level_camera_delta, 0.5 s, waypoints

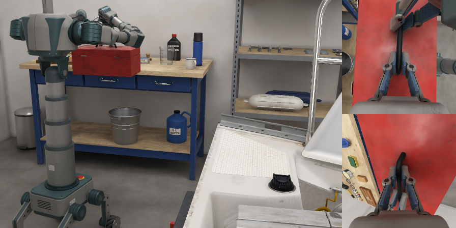R -383 312 2633, 10 92 38, -20 39 -90, 11. L -456 313 2651, 58 79 -19, -23 -7 -97, 11. Base. Camera 1209, 0 29 96, 100 -1 0

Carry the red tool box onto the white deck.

R503496497500500499489 L498497499500498500489 B423421326
